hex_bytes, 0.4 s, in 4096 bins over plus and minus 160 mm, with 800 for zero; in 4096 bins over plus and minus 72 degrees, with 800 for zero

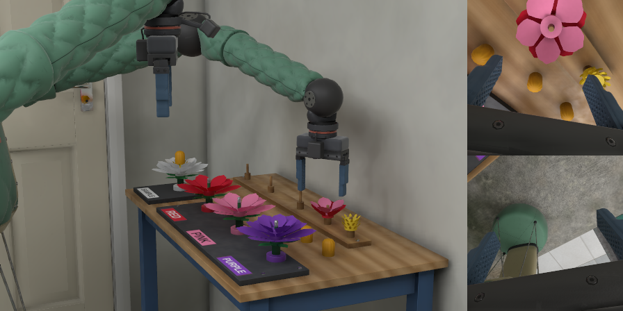R -122 203 1345, 0 100 0, 4 0 -100, 110. L 198 455 1724, 0 100 0, 85 0 -52, 92. Camera 565, 0 21 98, 100 1 0

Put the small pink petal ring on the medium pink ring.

8008008008008008000009577FC8D57FE80578A2A2
